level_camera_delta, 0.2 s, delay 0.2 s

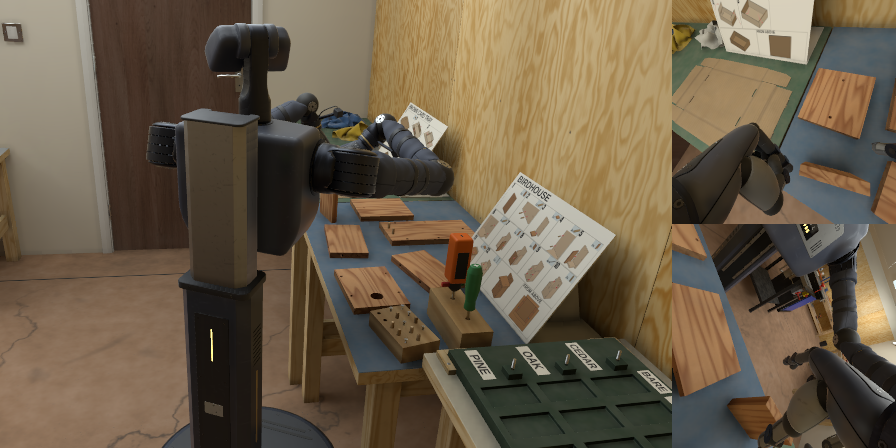R 41 576 1703, -29 92 27, -80 -8 -60, 96, tips 15 -11 123, 23 104 125, 6 106 125, -10 40 66, -22 39 60. L -12 584 1828, 0 91 -42, -42 -38 -82, 0, tips 21 -44 80, 17 -47 124, 6 -44 74, -10 -40 66, -22 -39 59. Base. Camera 723, 2 39 92, 100 -6 0

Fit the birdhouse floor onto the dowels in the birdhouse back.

R492503519489508491477t500517501i500488500m500486500r500500500l499500500 L454494486504501499500t500500499i499499501m500500500r500500500l500500500 B500500500
